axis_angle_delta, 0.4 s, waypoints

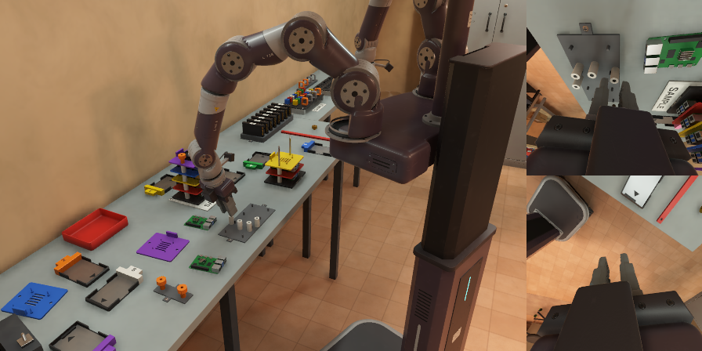R 391 -293 1067, 0 0 -100, 87 -50 0, 21. L 377 342 908, 4 -33 -94, 99 13 -1, 21. Base. Camera -529 978 1604, 67 -57 -47, -66 -75 -4

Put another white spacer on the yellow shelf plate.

right position: 0.0 0.0 0.0
left position: 0.1 0.1 -2.9; rotation: -0.47 -0.46 0.76 0.6
base: 0.0 0.0 0.0
